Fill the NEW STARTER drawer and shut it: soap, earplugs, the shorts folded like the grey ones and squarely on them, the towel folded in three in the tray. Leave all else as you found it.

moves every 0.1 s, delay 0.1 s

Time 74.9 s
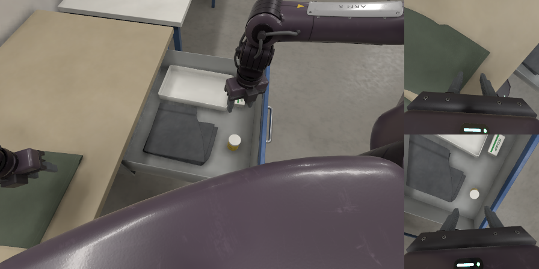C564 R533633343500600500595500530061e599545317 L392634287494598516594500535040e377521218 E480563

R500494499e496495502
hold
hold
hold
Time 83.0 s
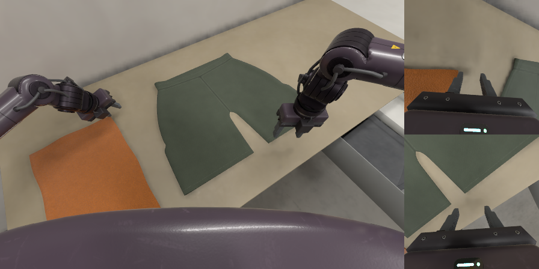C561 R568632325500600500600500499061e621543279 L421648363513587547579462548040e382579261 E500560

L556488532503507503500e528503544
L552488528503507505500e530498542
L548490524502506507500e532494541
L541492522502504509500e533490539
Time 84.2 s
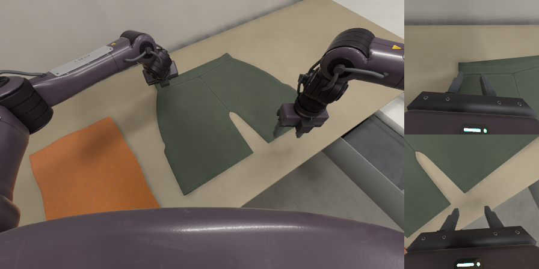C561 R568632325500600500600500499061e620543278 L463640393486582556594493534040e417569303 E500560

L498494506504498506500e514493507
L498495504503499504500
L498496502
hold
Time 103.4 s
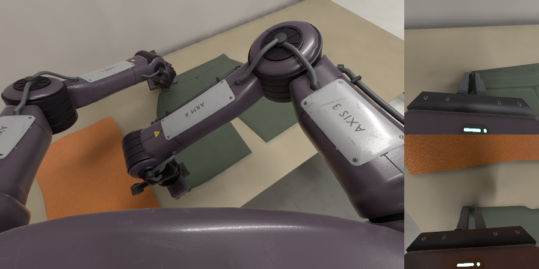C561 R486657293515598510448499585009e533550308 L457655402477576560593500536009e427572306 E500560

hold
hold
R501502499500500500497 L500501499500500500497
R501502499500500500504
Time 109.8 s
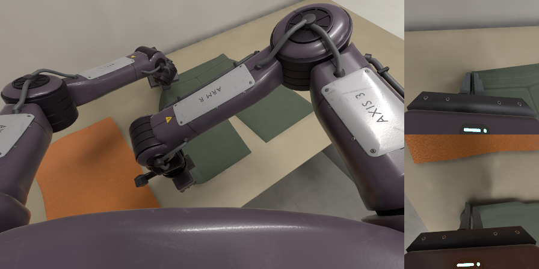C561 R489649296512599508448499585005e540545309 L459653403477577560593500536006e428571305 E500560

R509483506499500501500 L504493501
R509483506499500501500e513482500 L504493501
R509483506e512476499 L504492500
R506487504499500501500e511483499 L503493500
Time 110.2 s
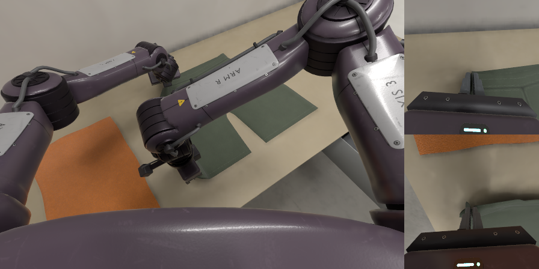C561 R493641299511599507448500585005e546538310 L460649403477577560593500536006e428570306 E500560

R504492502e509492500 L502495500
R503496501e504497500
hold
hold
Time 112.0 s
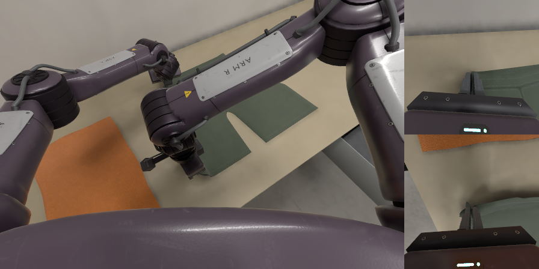C561 R494639301510599506448500585005e549533310 L461648404477577560593500536006e429569306 E500560

R508486504500500501500 L503494500
R510482505499500502500 L503493500
R511479506 L503492500
R512478507499500501500 L504492501
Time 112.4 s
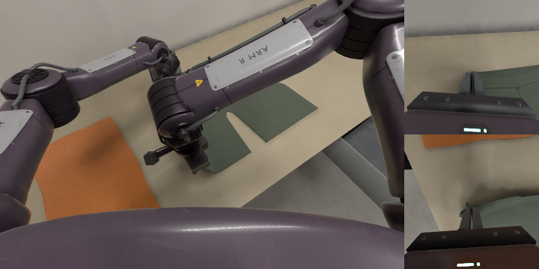C561 R497633303508600505448499585005e556530310 L461646404477577560593500536006e429569307 E500560

R512477507499500501500e519478493 L503491501
R513477507499500502500e518474490 L503491500
R512477507499501502500e520481491 L502492500
R512477507498501502500e521487492 L503492500
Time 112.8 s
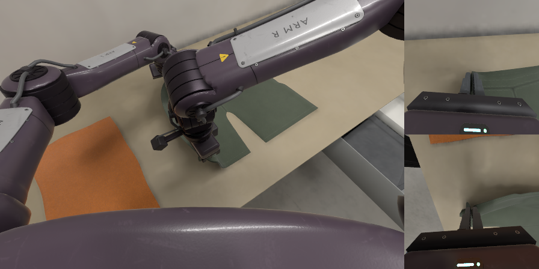C561 R502623306506600504447499585005e564521306 L463643405477577560593500536006e430568307 E500560

R512477507 L503492501
R512477507499500501500 L503491501
R512476507499500502500 L502491501
R512477507499500502500 L502491501
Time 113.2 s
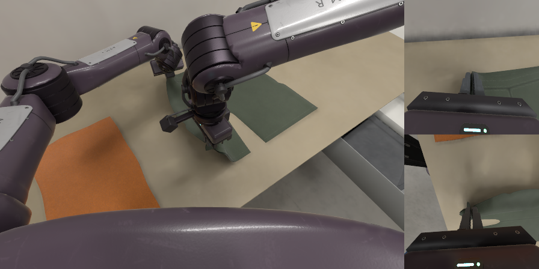C561 R507613310503600502448500585005e573515303 L464640406477577560593500536006e431566308 E500560

R510480506499500501500 L503493500
R508483505499500501500 L503494499
R506486504e507492492 L501495499
R505490502e503490492 L500496499
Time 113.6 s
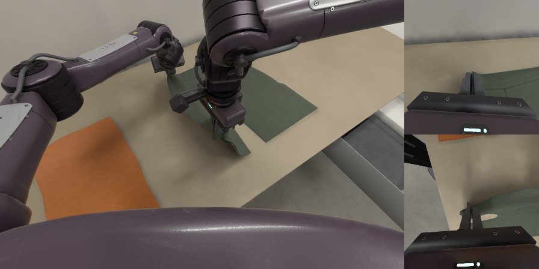C561 R511604313500600500448500585005e580512299 L465637407477577560593500536006e432565308 E500560

R503495500500500500500e501494496 L500497499
hold
hold
hold
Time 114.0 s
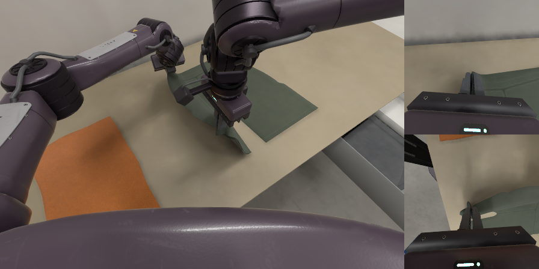C561 R513602314500600500448500585005e582509297 L465636407477577560593500536006e432565308 E500560

hold
R499499498
L499499498
hold
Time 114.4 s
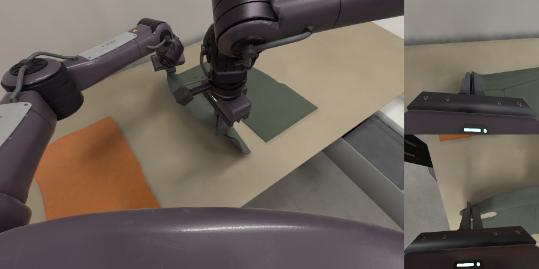C561 R513602314500600500448500585005e582509296 L465636407477577560593500536006e432565308 E500560

hold
R500499499
hold
L500499498
R500499498
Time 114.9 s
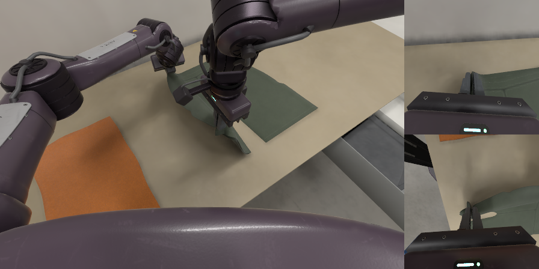C561 R513602314500600500448500585005e581509297 L465636407477577560593500536006e432565308 E500560

hold
hold
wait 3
B500499500
B502495502
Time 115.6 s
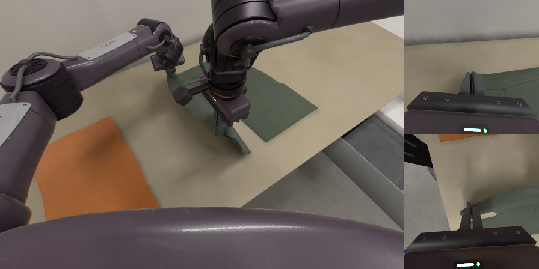C561 R513602314500600500448500585005e581509297 L465636407477577560593500536006e432565308 E500560

B505486505
B508477508
L504499500500500501500 B512468511
B515460514
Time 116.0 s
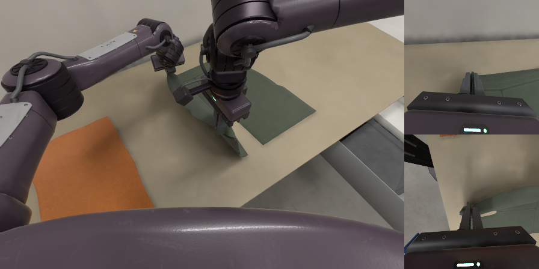C561 R513602315501600500448500585005e582509296 L466636407477577560593499536006e432565308 E500560

B517453516
B519448518
L499499498 B521444520
B522441521
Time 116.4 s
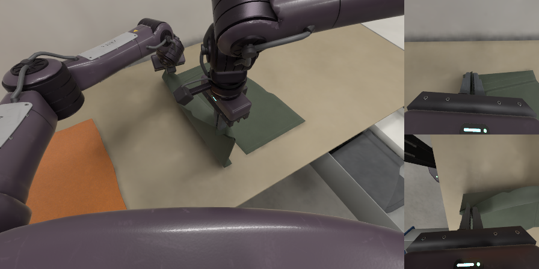C561 R513602314500600500448500585005e579509295 L465636407477577560593500536006e430565308 E500560

B522439522
B523438522
B523439521
B522442520
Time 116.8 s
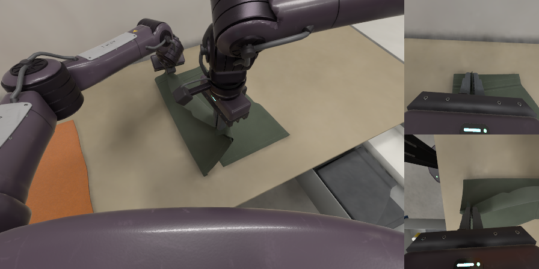C561 R513602314500600500448500585005e578509295 L465636407477577560593500536006e429565308 E500560

B520446519
B518452518
B515458515
B512465512
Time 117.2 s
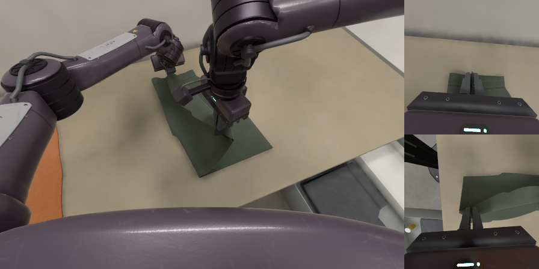C561 R512602314500600500448500585005e579509295 L464636407476577560593500536006e429565307 E500560

B509473510
B507482507
B504491503
hold
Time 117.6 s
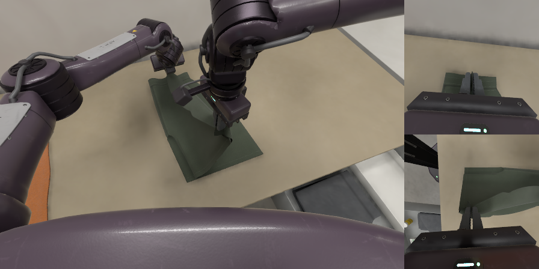C561 R512602314500600500448500585005e580509296 L464636407476577560593500536006e430565308 E500560

hold
hold
hold
hold
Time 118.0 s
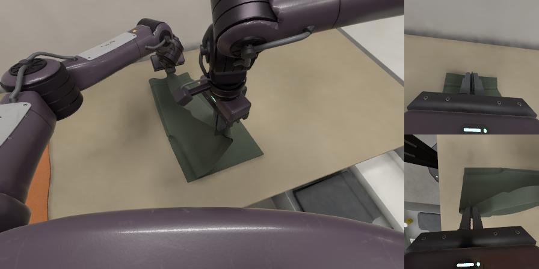C561 R513602314500600500448500585005e582509297 L465636407477577560593500536006e432565308 E500560

hold
hold
hold
hold
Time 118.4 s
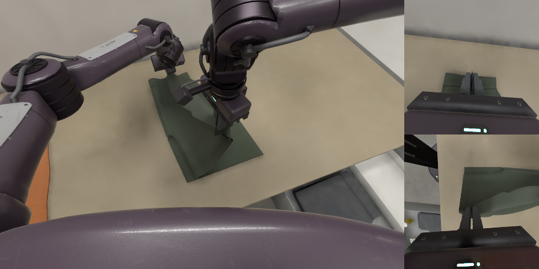C561 R512602314500600500448500585005e581509296 L465636407477577560593500536006e432565308 E500560

hold
hold
hold
R502501500499500502500
R503502500498501505500 L501500499500500501500
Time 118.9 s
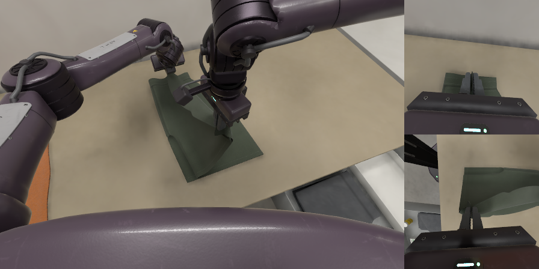C561 R513602314500600500448500585005e581509297 L465636407477577560593500536006e432565308 E500560

R505504500497502508500 L501501499500500502500
R507505501496502511500 L502501499500500503500
R509506501495502513500 L502501499499500503500
R509506502494502514500 L502501499499500503500
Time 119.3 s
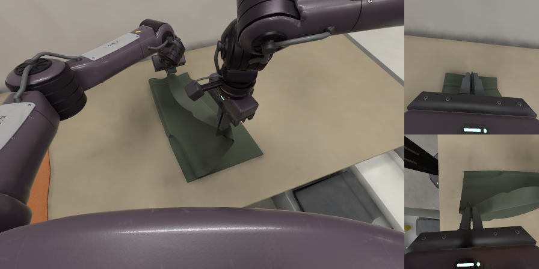C561 R514604315488599495450498587005e591514295 L465637407475576559593502536006e434565308 E500560

R509506502494502514500 L501501500500500503500
R508506502494502514500 L501502500500500503500
R507506502494502514500 L500502499500500503500
R508506502494502514500 L500501499500500503500
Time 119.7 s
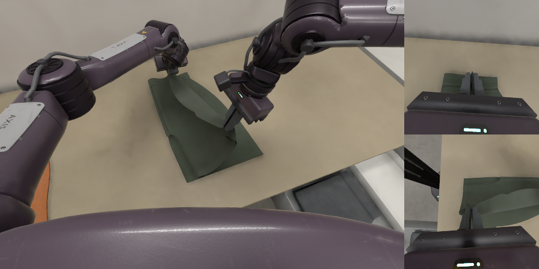C561 R518607316467594487453496588005e605524290 L466638408471576559593507536006e438565309 E500560

R508506502494502514500 L500501499499500503500
R508506502494502514500 L500502499499500503500
R509507502494502514500 L501502499500501503500
R509509502493502514500e510515491 L500502499500501503500
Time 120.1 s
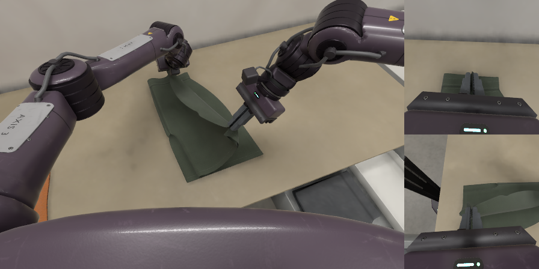C561 R522610318448583480457495590005e615533283 L466639408468575558593512536006e442566309 E500560

R509510502493501514500 L500502499499500503500
R509510502494501514500 L500502499499500503500
R509510502494501514500 L500502499500500503500
R509510501494501514500 L499501499500500503500
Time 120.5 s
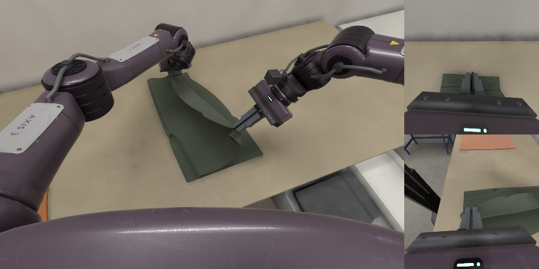C561 R526614320431567473460495592005e619540279 L467640409465574557592517535006e447566309 E500560

R509510501494501514500 L500501499500500503500
R510509502494501514500 L500501499500500503500
R509508502494501512500 L500501499499500503500
R508507501495501510500 L499501499
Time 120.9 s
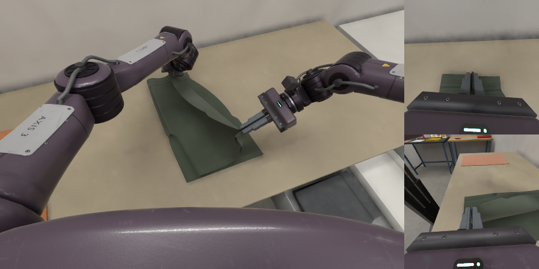C561 R531619321418548469462496593005e621547278 L468642409462573557591521535006e452567309 E500560

R505505500497500508500 L499500498500500502500
R503503500498500505500
R501501499499500502500 L498499497
R499500498500500501500
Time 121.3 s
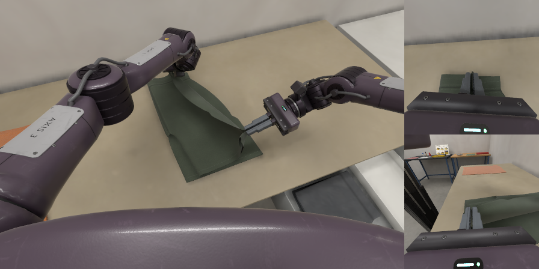C561 R534622322412535467463497593005e620551278 L468642410459572556591524535006e456567308 E500560

R499499498
hold
hold
hold
hold
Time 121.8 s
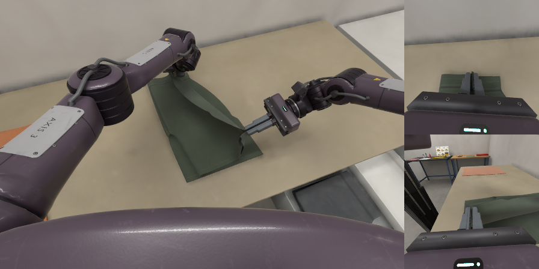C561 R534622322412534467464496593005e620552278 L468643410459572556591524535006e456568308 E500560

R495496498500500499500 L496497497
R491493496501500498500 L494495496500501501500
R487490494502500497500 L492493495
R484487493502499497500 L490491495
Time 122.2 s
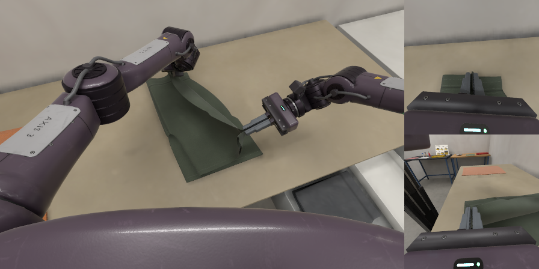C561 R531620321413536467464496593005e620551278 L467642409459572556591525534006e454567308 E500560

R481484493502499496500 L489490494500501501500
R479483492502499495500 L489491494499501501500
R479483492503500495500 L488491494499501501500
R479483492503500496500e498490504 L489489494499501501500
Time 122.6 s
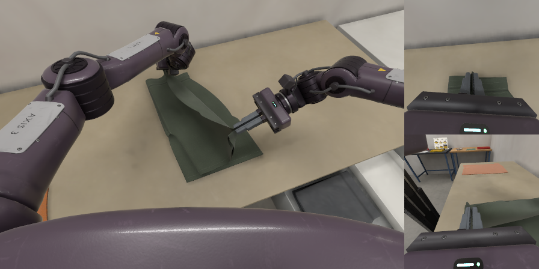C561 R523614318416543468462496592005e621549277 L463638408459572556591526533006e447565309 E500560

R479483491503499496500e496490506 L489489494499501501500
R479482491503499496500 L489490495500501501500
R479483492503500495500 L488491495500501501500
R479483492503500495500 L488490494499501501500
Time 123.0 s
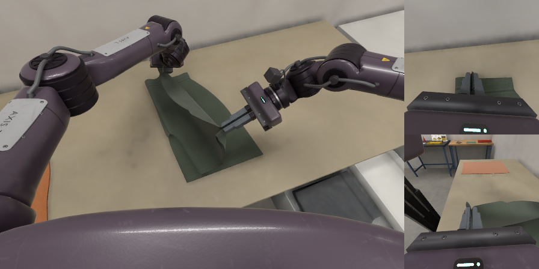C561 R514607315419550469461494592005e620545278 L458634406459572556591528531006e440563310 E500560

R479482492502499496500 L489490494499501501500
R479483491502499496500 L489490495499501501500e493492501
R478484492503500496500 L489490495
R478483492503500496500 L489489495500501501500
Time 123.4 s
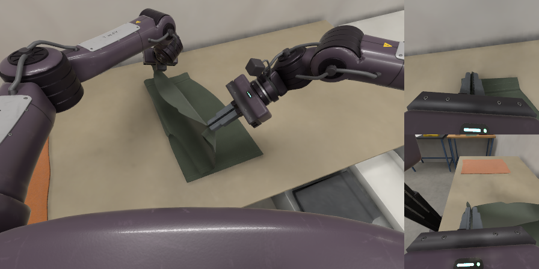C561 R505599312423557471460493592005e618542281 L454630404459572556591530529006e434560309 E500560

R479483491502500496500 L489490494499501501500
R478484491502500495500 L489490494499501501500
R478485491502499495500 L489490495
R478484491502499496500e483487515 L489490495500501501500
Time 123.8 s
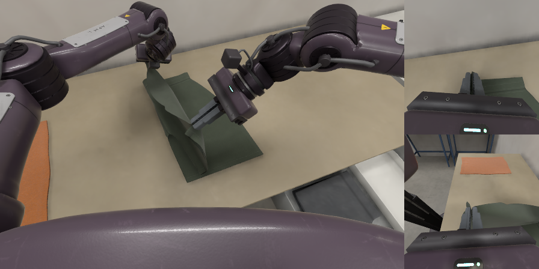C561 R496592309427563473460493591005e614539286 L449625402459572556591531527006e428558309 E500560

R479484491501500496500e483485513 L489490495499501502500
R479484491502500496500 L490490495
R482486492502500496500 L491491495
R485488493501500497500 L492492495500501501500
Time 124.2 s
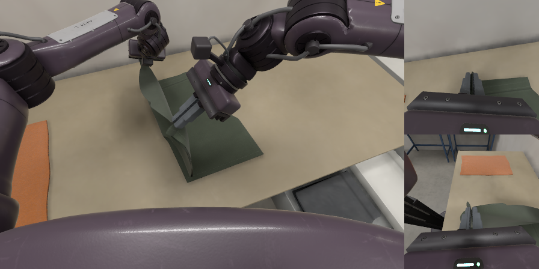C561 R487586305432568474459493591005e607532292 L445621401458572555591533526006e424556308 E500560

R488491495501500498500 L494494496
R492494496 L496496497
R496496497
R499498498500500500500 L500498499
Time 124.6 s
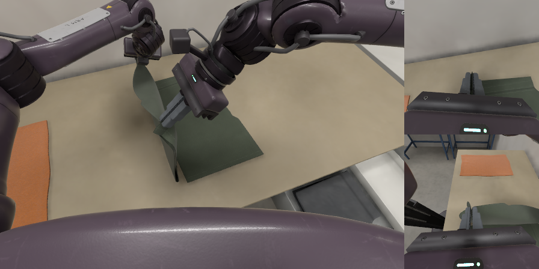C561 R482582304434571475459494591005e602529295 L443619400458572556591534525006e421555307 E500560

hold
hold
hold
hold
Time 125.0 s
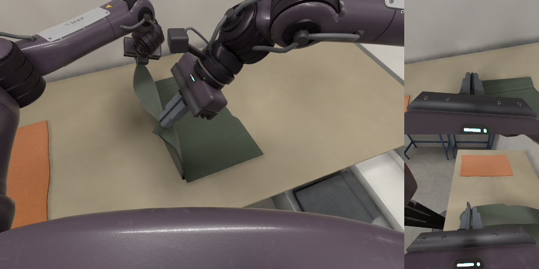C561 R482582304434571475459494591005e601529295 L443619400458572556591534525006e421555307 E500560

hold
hold
hold
hold
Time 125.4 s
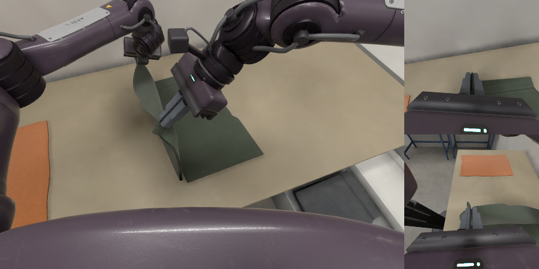C561 R482582304434571475459494591005e601529295 L443619400458572556591534525006e421555307 E500560

hold
hold
hold
hold
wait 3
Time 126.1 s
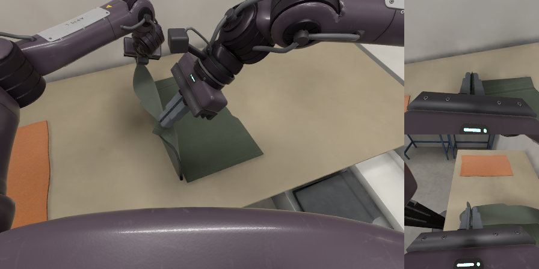C561 R482582304434571475459494591005e601529295 L443619400458572556591534525006e421555307 E500560

hold
hold
hold
hold
hold
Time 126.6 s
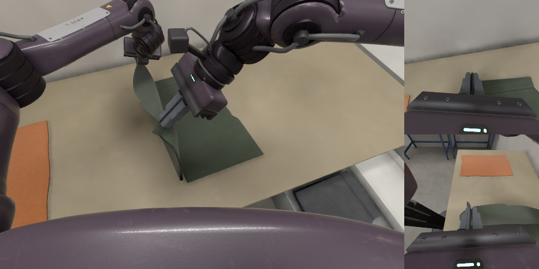C561 R482582304434571475459494591005e601529295 L443619400458572556591534525006e421555307 E500560

hold
hold
R503502500 L501500499
R506506501500500501500 L503502499
R510509502499500502500 L505504500
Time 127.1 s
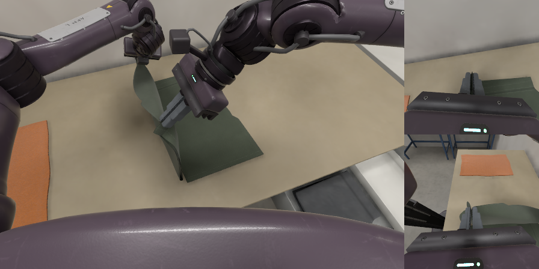C561 R483583304434570475459494591005e602529295 L443620400458572556591534525006e421555307 E500560

R512511502499500503500 L507505501
R514514503499501503500 L508505501500501500500
R515515504498501503500 L508505501
R515515504498500503500 L507506501500501499500
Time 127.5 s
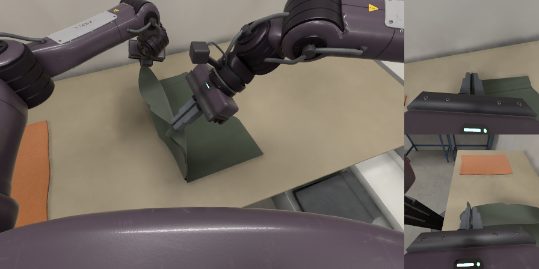C561 R488589306431567474460494591005e606533292 L446622401458572556591534525006e423556308 E500560

R515516504499500503500 L507507501
R515516505499500503500 L507507502
R516516504498500503500e508506493 L508507501
R515515504498500503500 L507506501500501499500
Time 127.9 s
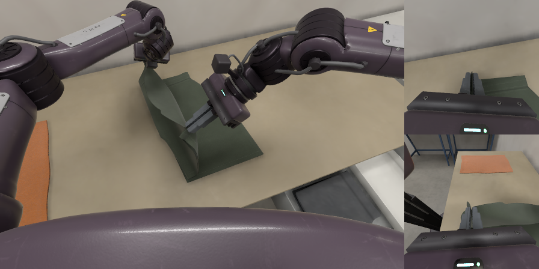C561 R495596308427563472460494592005e611539289 L449626402459572556591533524006e427558308 E500560

R515515504499501503500 L507506501
R515516504499501503500 L506507501
R515516504499500503500 L508507501
R515516504498500503500 L507506501
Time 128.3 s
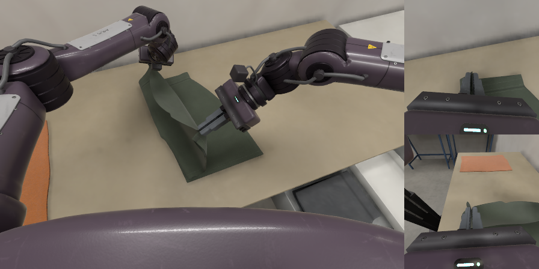C561 R502604311424559471461495592005e615542285 L452629404460573556592532523006e430559309 E500560

R515515505498500503500 L507506501500501499500
R515515504499500502500 L507506502
R514515504500500502500 L507506502501501499500
R514516504 L507507501
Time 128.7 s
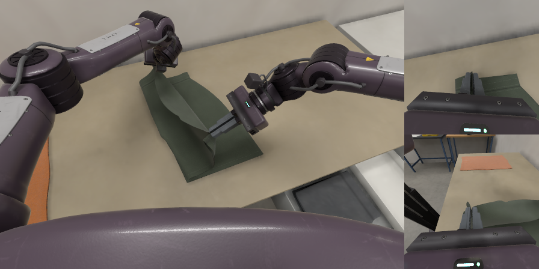C561 R509611313422555470461495592005e617545282 L456632405462573556592531523006e433561309 E500560

R515516505499501500500 L506507501
R516516505 L506506501
R516516504 L507506501501500499500
R515516505501500499500 L507506501
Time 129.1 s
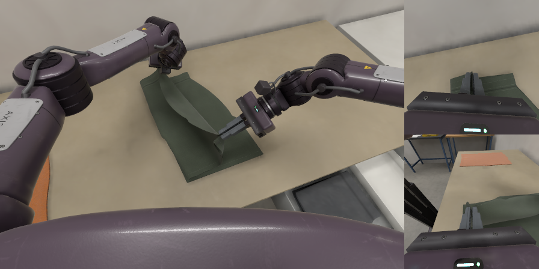C561 R516618316421554470462496592005e618547281 L459636406462573557593531522006e437563309 E500560

R515516505501500497500 L507506501500501499500
R515516504501500496500e496497505 L507507500
R516516504501500496500 L506507500501501499500
R516516505502500496500 L506506501
